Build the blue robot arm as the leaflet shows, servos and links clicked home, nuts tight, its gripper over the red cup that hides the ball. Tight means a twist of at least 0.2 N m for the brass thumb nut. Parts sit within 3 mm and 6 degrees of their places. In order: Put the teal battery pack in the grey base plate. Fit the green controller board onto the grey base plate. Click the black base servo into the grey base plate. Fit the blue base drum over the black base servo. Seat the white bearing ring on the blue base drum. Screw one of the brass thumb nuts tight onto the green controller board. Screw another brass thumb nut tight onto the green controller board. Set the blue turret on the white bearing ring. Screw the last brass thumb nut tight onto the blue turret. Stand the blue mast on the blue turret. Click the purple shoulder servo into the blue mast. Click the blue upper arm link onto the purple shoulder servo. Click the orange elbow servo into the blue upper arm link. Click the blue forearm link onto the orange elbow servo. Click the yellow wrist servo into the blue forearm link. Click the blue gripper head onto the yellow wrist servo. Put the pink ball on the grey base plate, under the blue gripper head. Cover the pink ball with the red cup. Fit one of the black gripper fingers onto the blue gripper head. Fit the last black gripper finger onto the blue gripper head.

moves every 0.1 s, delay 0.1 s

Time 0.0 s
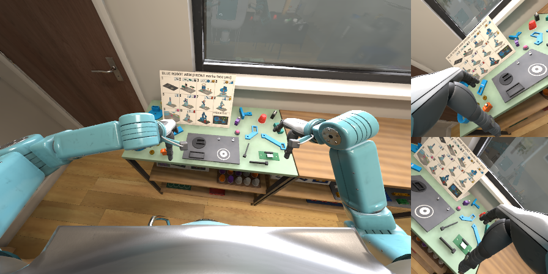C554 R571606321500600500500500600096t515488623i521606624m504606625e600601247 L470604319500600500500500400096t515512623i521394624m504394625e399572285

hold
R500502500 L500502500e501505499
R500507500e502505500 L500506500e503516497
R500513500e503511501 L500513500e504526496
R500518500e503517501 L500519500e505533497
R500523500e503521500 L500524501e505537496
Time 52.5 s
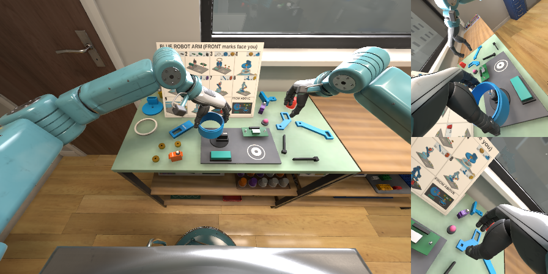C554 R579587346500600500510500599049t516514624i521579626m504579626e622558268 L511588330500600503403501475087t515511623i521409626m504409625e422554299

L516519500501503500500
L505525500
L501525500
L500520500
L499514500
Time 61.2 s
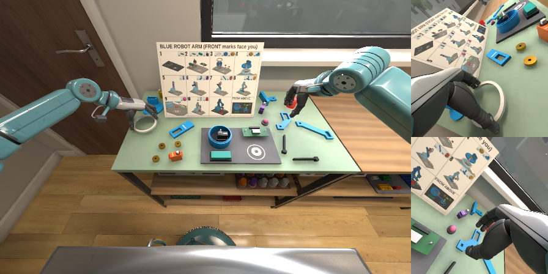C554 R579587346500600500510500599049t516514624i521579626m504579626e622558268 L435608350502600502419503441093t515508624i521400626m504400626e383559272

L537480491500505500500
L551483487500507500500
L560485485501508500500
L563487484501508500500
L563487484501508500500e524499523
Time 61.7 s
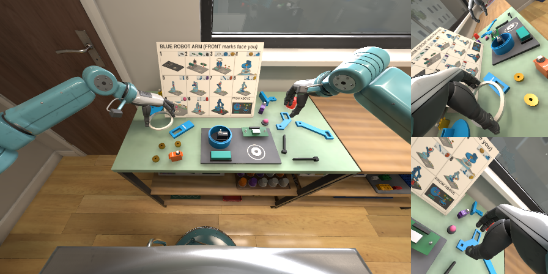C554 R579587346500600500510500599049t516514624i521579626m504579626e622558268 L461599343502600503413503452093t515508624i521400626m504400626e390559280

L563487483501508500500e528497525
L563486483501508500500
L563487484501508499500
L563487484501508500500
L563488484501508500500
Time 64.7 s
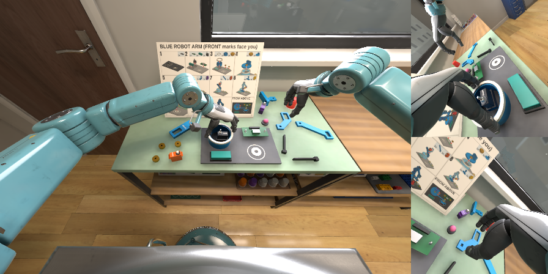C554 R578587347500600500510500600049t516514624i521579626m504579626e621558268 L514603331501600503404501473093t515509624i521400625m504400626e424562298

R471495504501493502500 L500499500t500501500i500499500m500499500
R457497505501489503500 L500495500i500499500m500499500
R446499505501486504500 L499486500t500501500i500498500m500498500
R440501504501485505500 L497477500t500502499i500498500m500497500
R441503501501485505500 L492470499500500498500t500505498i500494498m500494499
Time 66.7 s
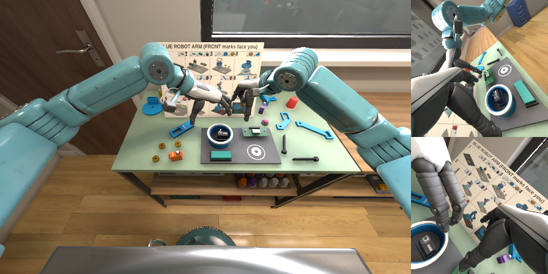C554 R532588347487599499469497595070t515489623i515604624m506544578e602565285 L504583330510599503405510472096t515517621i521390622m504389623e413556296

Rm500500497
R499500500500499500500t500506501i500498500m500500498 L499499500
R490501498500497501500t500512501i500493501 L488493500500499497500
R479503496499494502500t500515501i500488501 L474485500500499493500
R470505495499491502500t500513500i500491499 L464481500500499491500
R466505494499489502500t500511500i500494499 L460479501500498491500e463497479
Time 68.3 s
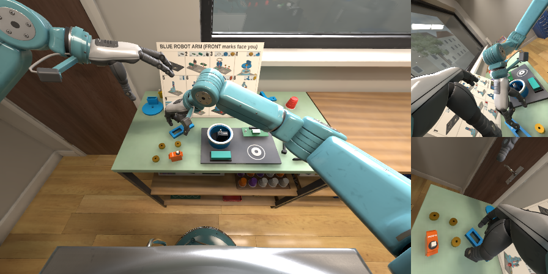C554 R469599329495600496415498553037t515511624i515583625m506544574e556568297 L459553335535592514415538463096t515517621i521390622m504389623e380550272

R463517484504488497500e472485503 L466462506504493494500
R482519492503494499500e488490502 L469466505503494493500
R495518498e498496501 L477478504503495495500
R499514500500500500500e501499501 L485491503502497497500
R500508501e501499501 L492498502501498498500
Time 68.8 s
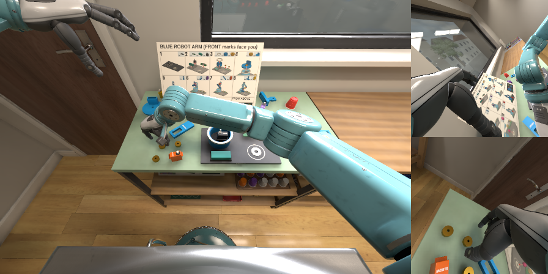C554 R456608323500600500409500540037t515511624i515583625m506544574e548563298 L445537338543587524424549458096t515517621i521390622m504389623e376546266

hold
R501500500
hold
hold
hold
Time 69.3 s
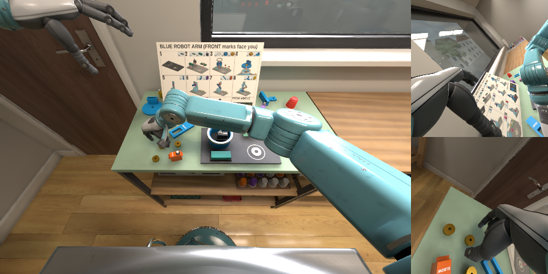C554 R456609323500600500409500541037t515511624i515583625m506544574e549563298 L443536338543587525425550457096t515517621i521390622m504389623e375546266

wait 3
R500504500500499500500t500505500i500496500
R500508500i500495500e500499500
R500512500500499500500t500505500i500495500e500497501
R500512501t500504500i500495500e500498501
R500510500t500503500i500495500e500501500 L500501500
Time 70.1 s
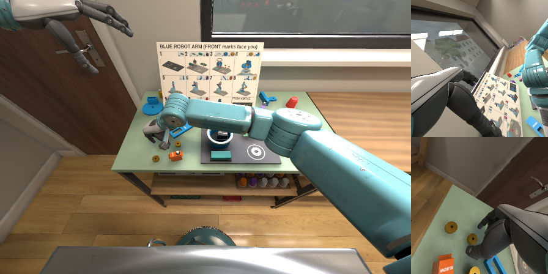C554 R456613323500600500408500539029t515516624i515577625m506544574e549563298 L443536338543587525425550457096t515517621i521390622m504389623e375546266

R500507500t500503500i500495500
Rt500504500i500495500 L500500499
Rt500504500i500495500
Rt500504500i500495500
Rt500504500i500495500
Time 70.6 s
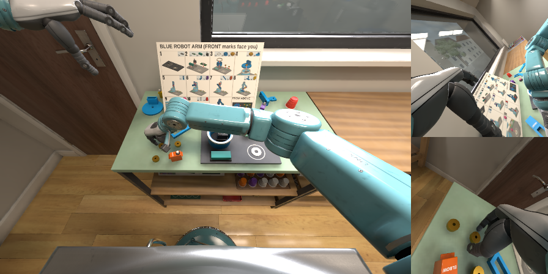C554 R456615323500600500408500539020t516522624i515569626m506544574e549563298 L443536338543586525425550457096t515517621i521390622m504389623e375546265

Rt500504500i500495500
Rt500505500i500495500
Rt500505500i500495500
Rt499505500i500494500
Rt500502499i500497499
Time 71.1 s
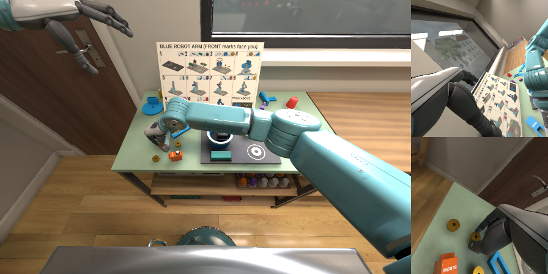C554 R456615323500600500408500539012t515527625i515563626m506544574e549563298 L443536338543587525425550457096t515517621i521390622m504389623e375546265

Rt500506499i501494498m500500499
R500500500t501510497i502490496m500500497
R500495500t501511497
R500489500t501512497i501490497m500500497
R501481500m500500497
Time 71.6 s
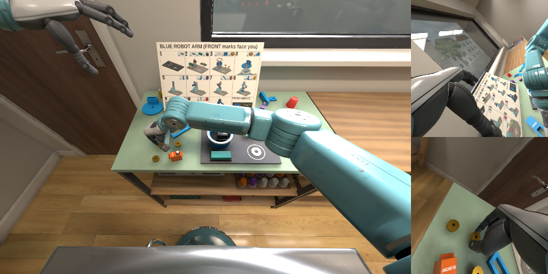C554 R456613323500600500408500539010t516528624i516562625m506544571e549562298 L443536338543587525425550457096t515517621i521390622m504389623e375546265

R504474501499501500500m500500497e505482506
R515471506499505499500i502489497m500500497e513478508
R529472511498509498500e523480508
R544476516497513497500m500500497
R555481520497516496500
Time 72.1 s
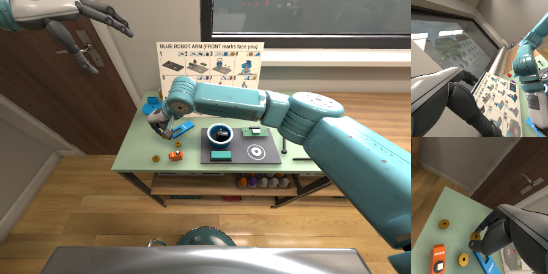C554 R468599327502600497413503550010t516528624i516562625m507544567e559553302 L443536338543586525425550457096t515517621i521390622m504389623e375546265

R560486521498519495500m500500497
R561489520499520495500
R562491518500521496500m500501498e544490494
R564492515502521498500e546490490
R565494511503522499500
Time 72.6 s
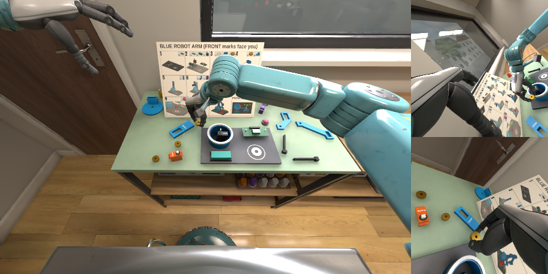C554 R500593337507600495438508578010t516528624i516562625m507545563e582548299 L443536338544586525425550457096t515517621i521390622m504389623e375546265

R565496506503522501500
R565499503503521502500
R565503501503520503500
R558508500502517503500e542502470
R548514499502514503500e533503472
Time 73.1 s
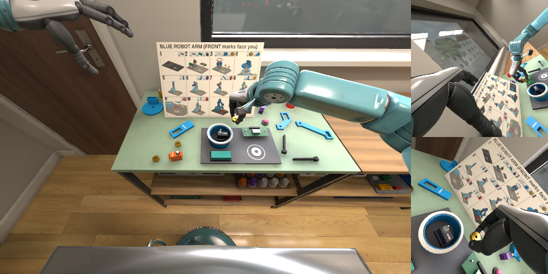C554 R534593339501600499470501595011t516528624i516562625m507545563e608549286 L443536338543586525425550457096t515517621i521390622m504389623e375546265

R529520499501508502500
R513524500500504501500
R503521500
R501515500
R500507500
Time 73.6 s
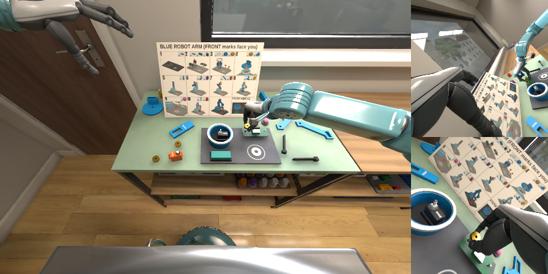C554 R542604339499600500478500598011t516528624i516562625m507545563e613554280 L443536338543587525425550457096t515517621i521390622m504389623e375546265

hold
hold
R499501500501500500500
hold
R500502500
R500503500
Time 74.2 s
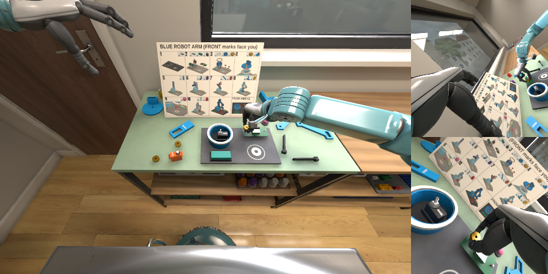C554 R542605339499600501478499598011t516528624i516562625m507545563e613555280 L443536338543587525425550457096t515517621i521390622m504389623e375546265

R500504500
R500504500
R500505500
R500505500
R500503500
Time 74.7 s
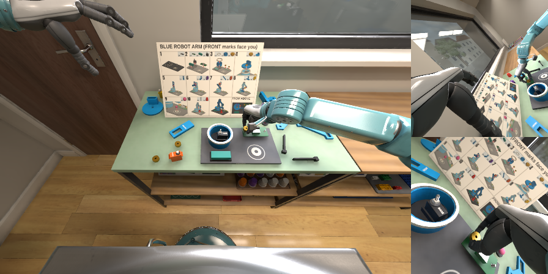C554 R542607339499600501478499598011t516528624i516562625m507545563e613556280 L443536338543587525425550457096t515517621i521390622m504389623e375546265

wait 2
Rt501505499i501494499
Rt500499500i500499500
Ri500501500
R500500500500502500500t500499500i500501500
R504500500499512499500t500498500i500502500
R507499501499521499500t500497500i500503500
R508499508499517499500i500503499
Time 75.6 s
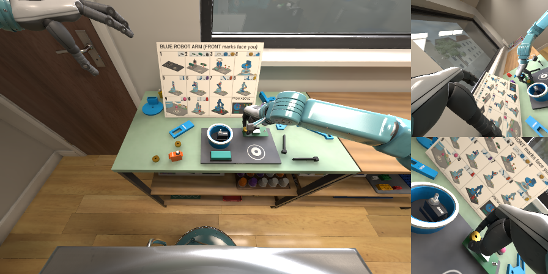C554 R543607339499600500489500599015t516525624i516566626m507545563e611557281 L443536338543587525425550457096t515517621i521390622m504389623e375546265

R504500514t500499500i500503499m500499502
R486500510m500499505e486499513
R470499501t500505499e479501517
R474500485t504509499e488503509
R493500474t504509499
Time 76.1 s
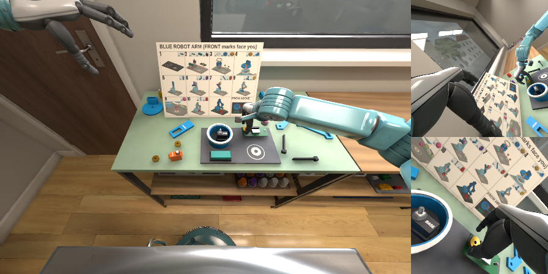C554 R537607341500600500500500600020t514521624i516569625m507544568e604557286 L443536338543587525425550457096t515517621i521390622m504389623e375546265

R520500479t501502500m500500503
R535500496t500499500m500499504
R527501516i499499500m500500504
R508502526i499492499
R481500521i499497500e480500518
